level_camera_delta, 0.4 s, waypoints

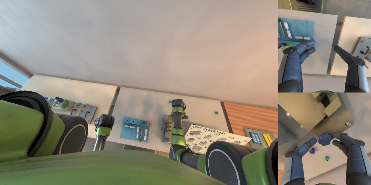R 348 886 241, 0 100 0, -71 0 70, 42, tips 0 -30 145, 12 29 147, -12 28 146. L -264 784 146, 0 100 0, -99 0 16, 48, tips 0 33 145, 12 -32 146, -12 -32 147. Base. Camera 1022, 0 86 51, 100 0 0

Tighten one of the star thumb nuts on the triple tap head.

R500500500500407500501t500499500i500500500m500500500 L500500500500500500500t500500500i500500500m500500500 B500500500
